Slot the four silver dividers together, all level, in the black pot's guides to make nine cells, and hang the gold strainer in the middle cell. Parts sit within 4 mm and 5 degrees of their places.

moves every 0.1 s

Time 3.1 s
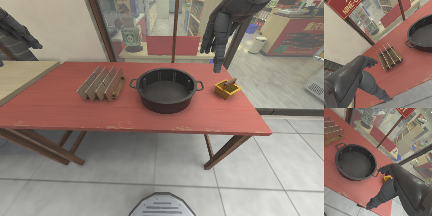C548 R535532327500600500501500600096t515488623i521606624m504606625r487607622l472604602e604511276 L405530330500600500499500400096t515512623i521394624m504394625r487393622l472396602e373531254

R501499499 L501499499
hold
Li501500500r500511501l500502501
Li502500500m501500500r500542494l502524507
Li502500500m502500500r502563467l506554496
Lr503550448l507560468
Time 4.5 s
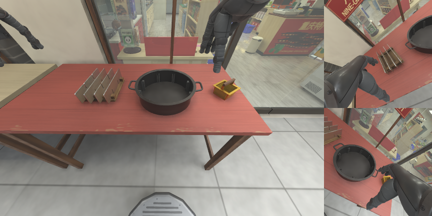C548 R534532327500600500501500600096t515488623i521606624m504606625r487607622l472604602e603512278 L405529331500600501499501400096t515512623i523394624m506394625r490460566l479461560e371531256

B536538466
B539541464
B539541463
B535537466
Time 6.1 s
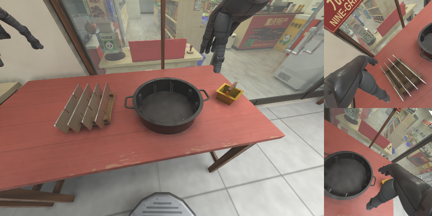C548 R535532327500600500501500600096t515488623i521606624m504606625r487607622l472604602e604511276 L405530330500600500499500400096t515512623i523394624m506394625r490460566l479461560e373531254

hold
R513501497 L503509504500506500500t500497501i500506501m500503500
R526503493 L506519508500512500500t500492501i500511501m500508500
R539505490 L508524509500516500500t500488501i501514501m500512500
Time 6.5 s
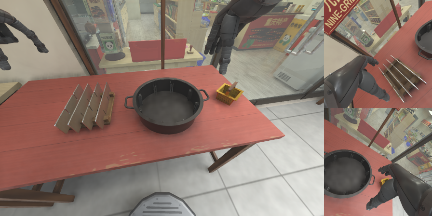C548 R539533325500600500501500600096t515488623i521606624m504606625r487607622l472604602e609513274 L406534332500600500490500400094t515509624i523401625m506397625r490460566l479461560e373533254

R546506488 L509522509500518500500t500489500i501512500m500512500
R550507487 L507521509500520500500t500489500i500511500m500512500
R551508487 L506519508501520500500t500488500i500511500m500512500
R551508487e531524468 L505519507501519500500t500486500i500512500m500512500
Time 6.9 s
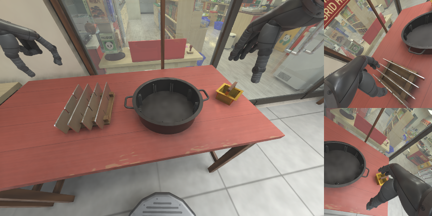C548 R559536321500600500501500600096t515488623i521606624m504606625r487607622l472604602e622523263 L409544336500600500464500407064t515494624i524417626m506413625r490460566l479461560e372537255

R551507487e528523466 L505518507500519500500t500488500i500512500m500512500
R547506487e523521468 L506517507500519500500t500490500i500512500m500512500
R541506489 L506516507500519500500t500491500i500512500m500512500
R533505491 L505517507500520500500t500491500i500506500m500512500
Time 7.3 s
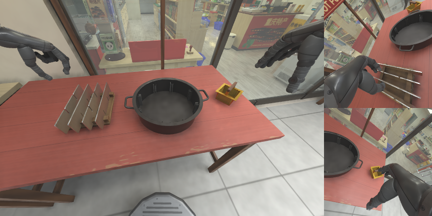C548 R578540316500600500501500600096t515488623i521606624m504606625r487607622l472604602e632532250 L411552340500600500440500420034t515480624i524432626m506429625r490460566l479461560e372540258

R525503493 L505517507500520500500t500490500i500504500m500505500
R514501496 L505517507500519500500t500501500i500503500
L505517507500519500500t500493498i499506498m500504498r500500499l500500499
L504518507500520499500t500498500i500501500m500502500r499500500l501500500e507502514
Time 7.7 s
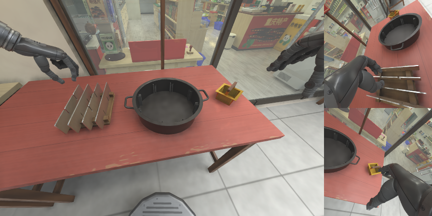C548 R585541314500600500501500600096t515488623i521606624m504606625r487607622l472604602e634535246 L413559343500600499420499441022t515473624i524438625m506435625r490460566l479461559e374542264

L505519508501520499500t500495499i500501499m500502499r500500499
L505520507501519500500t501490498i499504499m500504499r500500498l500500498
L505522507500519500500t500500501i500498500m500500501r501500500l500501500
L505525507500519500500t500499500i500499500m501500500r500500501l500500501
